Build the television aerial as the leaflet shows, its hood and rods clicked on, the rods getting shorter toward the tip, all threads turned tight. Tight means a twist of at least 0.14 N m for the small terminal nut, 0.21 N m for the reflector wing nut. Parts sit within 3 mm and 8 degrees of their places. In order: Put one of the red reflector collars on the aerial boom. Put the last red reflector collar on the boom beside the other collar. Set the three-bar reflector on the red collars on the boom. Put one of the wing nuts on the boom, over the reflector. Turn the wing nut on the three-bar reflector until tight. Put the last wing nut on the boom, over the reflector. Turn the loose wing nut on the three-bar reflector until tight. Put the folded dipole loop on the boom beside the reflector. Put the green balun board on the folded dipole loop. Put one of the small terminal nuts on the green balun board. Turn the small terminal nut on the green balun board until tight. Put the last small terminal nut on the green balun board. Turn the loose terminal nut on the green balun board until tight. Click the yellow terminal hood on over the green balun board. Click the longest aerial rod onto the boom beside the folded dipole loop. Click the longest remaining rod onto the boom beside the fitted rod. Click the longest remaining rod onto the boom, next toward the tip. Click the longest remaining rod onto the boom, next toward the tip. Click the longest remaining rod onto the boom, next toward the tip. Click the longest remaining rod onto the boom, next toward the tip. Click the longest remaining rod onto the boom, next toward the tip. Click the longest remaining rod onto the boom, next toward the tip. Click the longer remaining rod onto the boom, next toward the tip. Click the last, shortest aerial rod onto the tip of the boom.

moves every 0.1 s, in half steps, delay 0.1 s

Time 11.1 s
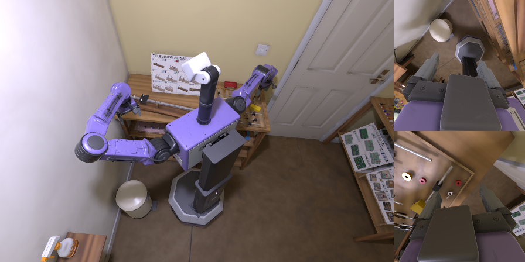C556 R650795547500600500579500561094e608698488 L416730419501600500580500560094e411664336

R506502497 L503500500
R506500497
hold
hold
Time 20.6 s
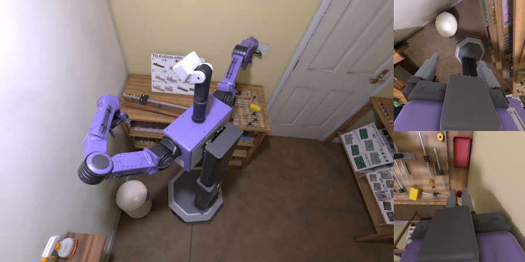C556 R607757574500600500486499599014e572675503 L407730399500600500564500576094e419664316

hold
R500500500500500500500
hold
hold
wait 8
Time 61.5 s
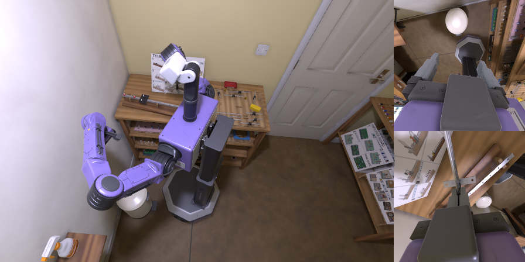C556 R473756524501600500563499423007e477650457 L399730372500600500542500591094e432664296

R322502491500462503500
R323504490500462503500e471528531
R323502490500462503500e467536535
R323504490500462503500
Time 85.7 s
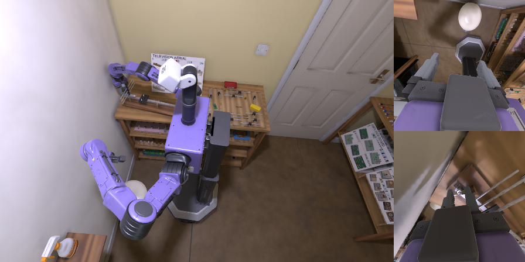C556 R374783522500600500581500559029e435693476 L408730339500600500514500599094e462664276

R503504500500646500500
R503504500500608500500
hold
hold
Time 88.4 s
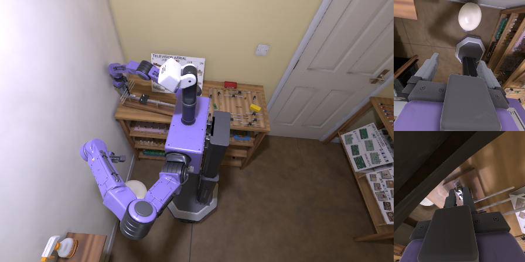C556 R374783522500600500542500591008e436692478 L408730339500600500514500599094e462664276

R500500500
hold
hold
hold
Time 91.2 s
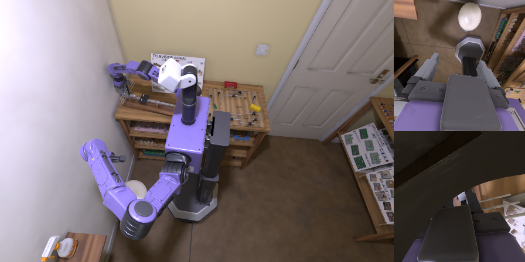C556 R374783522500600500513500599035e436692479 L408730339500600500514500599094e462664276

R500498500500336500500
R500498500500336500500
R500498500500336500500e510496519
R500500500500342500474
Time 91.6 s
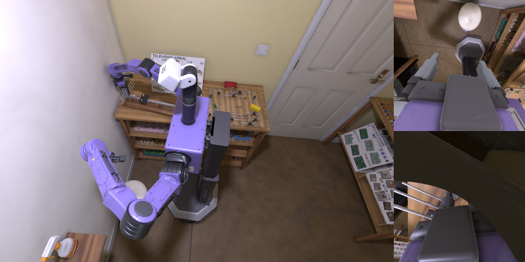C556 R374783522500600500439500580035e438691482 L408730339500600500514500599094e462664276

R500500500500384500500
R500500500500432500500
hold
hold
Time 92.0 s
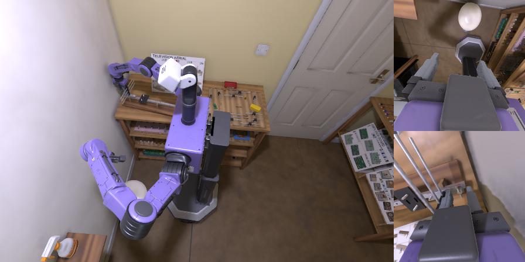C556 R374783522500600500405500531032e439691484 L408730339500600500514500599094e462664276

hold
hold
hold
R500500500500550500500
R501500499500600500500
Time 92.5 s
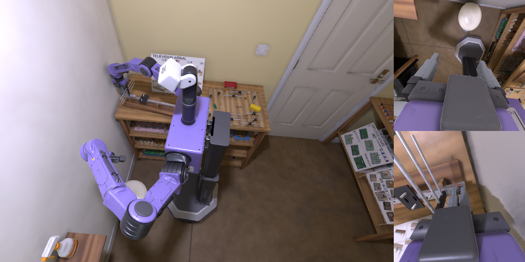C556 R374783522500600500404500529008e439691484 L408730339500600500514500599094e462664276

R501500499500642500500
R501500499500658500500
R501500499500664500500
R500500500500666500500
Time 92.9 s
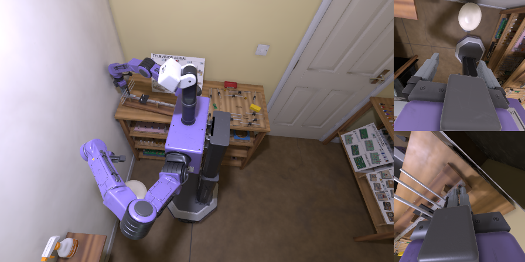C556 R374783522500600500447500585008e438691481 L408730339500600500514500599094e462664276

R500500500500666500500
R500500500500666500500e486510474
R500500500500666500500
R500500500500664500500
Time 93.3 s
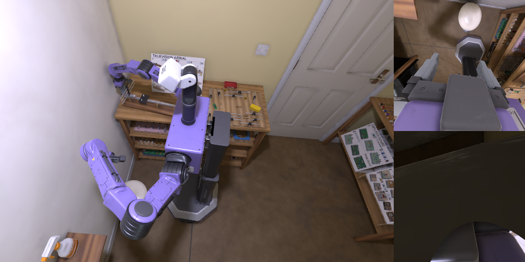C556 R374783522500600500534500594008e436692478 L408730339500600500514500599094e462664276

R500500500500664500500
R501500501500666500500
R501500501500666500500
R501500501500658500500
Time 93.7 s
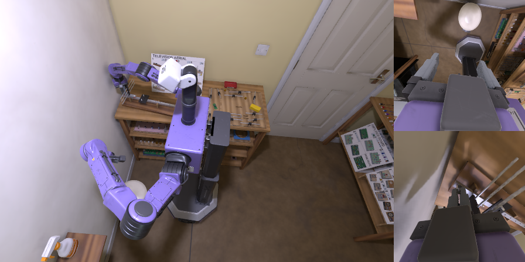C556 R374783522500600500595500532008e435693475 L408730339500600500514500599094e462664276

R501500501500616500500
hold
hold
hold
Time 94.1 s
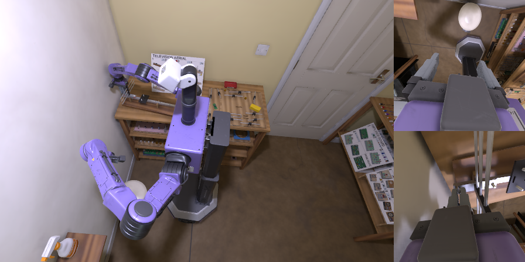C556 R374783522500600500596500473008e434694474 L408730339500600500514500599094e462664276

hold
hold
R500500500501452499527e500502497
R500500500500402500500
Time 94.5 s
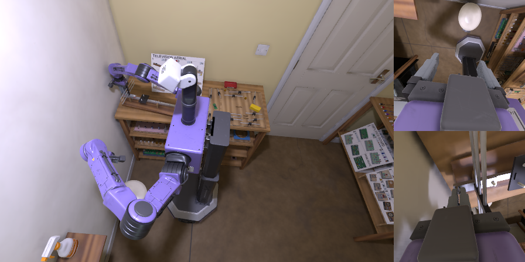C556 R374783522500600500596500471008e434694474 L408730339500600500514500599094e462664276

R500500500500358500500
R500498500500342500500
R500498500500336500500
R500498500500336500500e505494514
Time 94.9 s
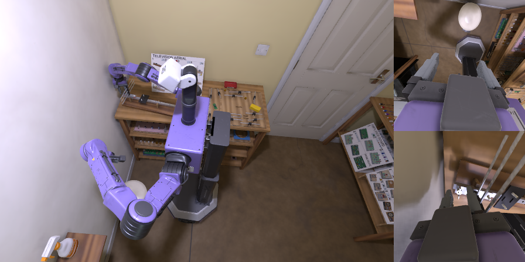C556 R374784522500600500595500531035e435693476 L408730339500600500514500599094e462664276

R500500500500334500500
R500500500500334500500
R500500500500334500500
R500500500500336500500
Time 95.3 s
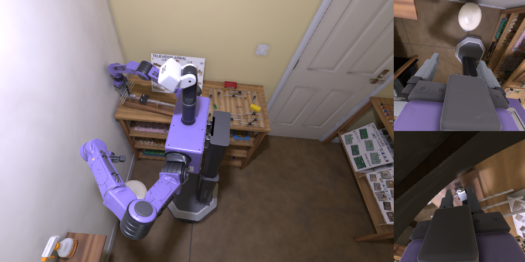C556 R374783522500600500535500594035e436692478 L408730339500600500514500599094e462664276

R500500500500336500500
R500498500500336500500
R500498500500334500500e510496519
R500500500500342500474
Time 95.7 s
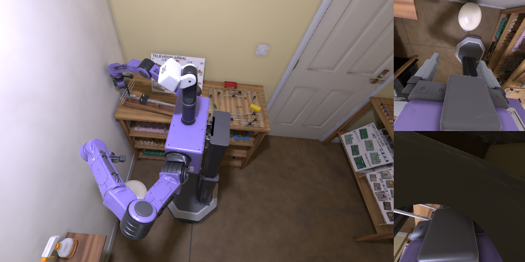C556 R374783522500600500439500580035e438691483 L408730339500600500514500599094e462664276

R500500500500384500500
R500500500500434500500
hold
hold
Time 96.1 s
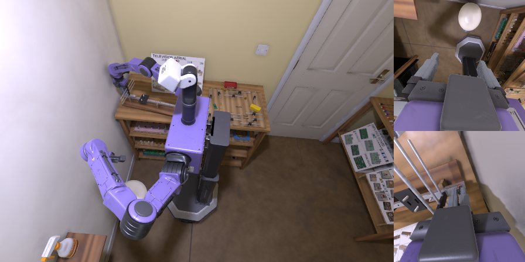C556 R374783522500600500405500532008e439691484 L408730339500600500514500599094e462664276

R500500500500498500500
hold
hold
R501500499500550500500
R501500499500600500500
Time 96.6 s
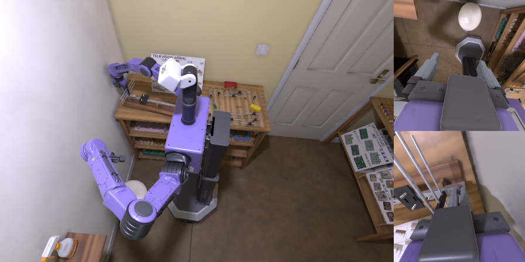C556 R374783522500600500404500529008e439691484 L408730339500600500514500599094e462664276

R501500499500642500500
R500500500500658500500
R501500501500662500500
R500500500500664500500
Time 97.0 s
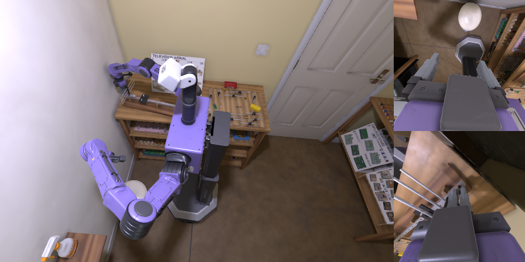C556 R374784522500600500438500579008e438691482 L408730339500600500514500599094e462664276

R500500500500666500500e486508474
R500498500500666500500
R500498500500666500500
R500498500500666500500
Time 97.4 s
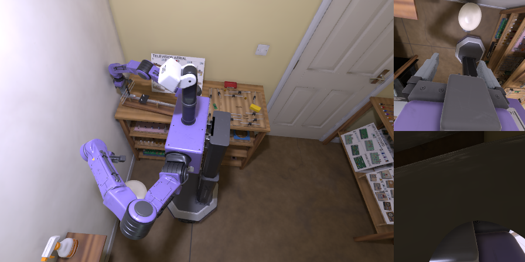C556 R374784522500600500523500597008e436692478 L408730339500600500514500599094e462664276

R501500501500666500500
R501500501500666500500
R501500501500664500500
R501500501500656500500e492510483
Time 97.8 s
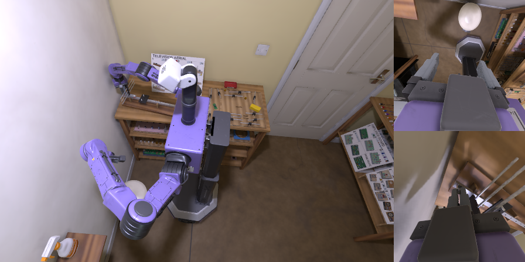C556 R374784522500600500590500543008e435693476 L408730339500600500514500599094e462664276

R501500501500616500500
hold
hold
hold
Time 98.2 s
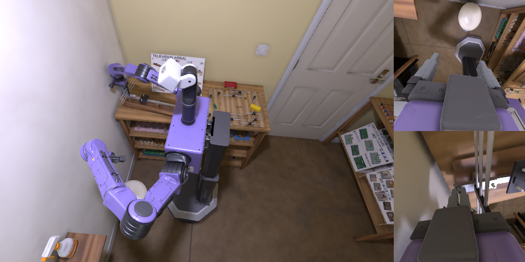C556 R374783522500600500597500475008e434694474 L408730339500600500514500599094e462664276

hold
hold
R500500500500450500527
R500500500500402500500
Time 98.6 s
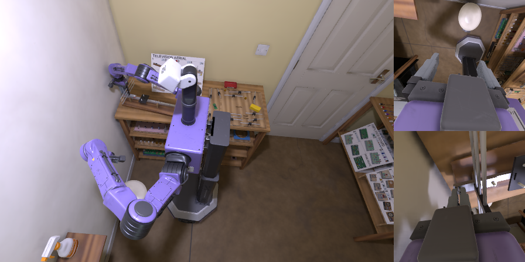C556 R374784522500600500596500471008e434694473 L408730339500600500514500599094e462664276

R500500500500360500500
R500500500500342500500
R500498500500336500500e505494511
R500498500500334500500
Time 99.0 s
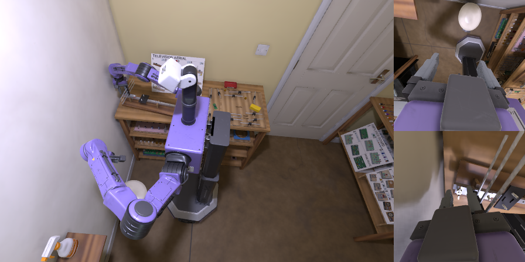C556 R374784522500600500595500531035e435693476 L408730339500600500514500599094e462664276

R500498500500334500500
R500500500500336500500
R500500500500336500500
R500500500500336500500
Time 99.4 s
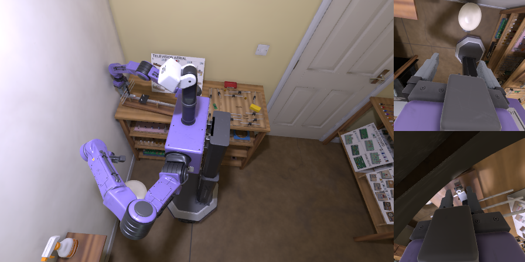C556 R374784522500600500535500594035e436692478 L408730339500600500514500599094e462664276

R500500500500334500500
R500498500500334500500
R500498500500334500500
R500500500500344500474e511496514
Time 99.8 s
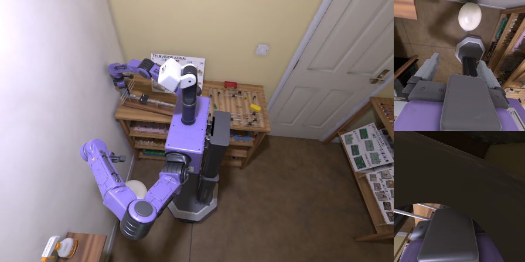C556 R374784522500600500448500586035e438691482 L408730339500600500514500599094e462664276

R500500500500384500500
hold
R501500499500472500500
hold
